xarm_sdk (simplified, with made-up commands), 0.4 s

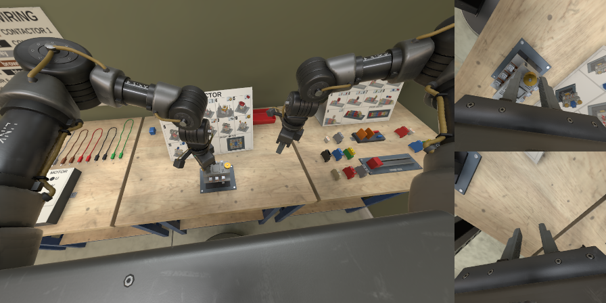R 461 -269 152, 0 0 -100, 81 -59 0, 34. L 425 45 122, 0 0 -100, 87 50 0, 34. Base. Head -7 55. Camera 122 -9 645, 57 -7 -82, -12 -99 0
right.set_servo_cartesian([460.6, -269.2, 152.5, -179.8, 0.2, 53.9])
right.set_gripper_position(260)
left.set_servo_cartesian([424.9, 45.4, 122.3, 179.8, 0.0, 119.7])
left.set_gripper_position(266)
base.move(0.0, 0.0, 0.0)
head.move(-6.9, 54.9)

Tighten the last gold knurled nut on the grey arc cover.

left.set_servo_cartesian([424.3, 45.3, 120.1, 179.8, 0.0, 119.6])
left.set_gripper_position(111)
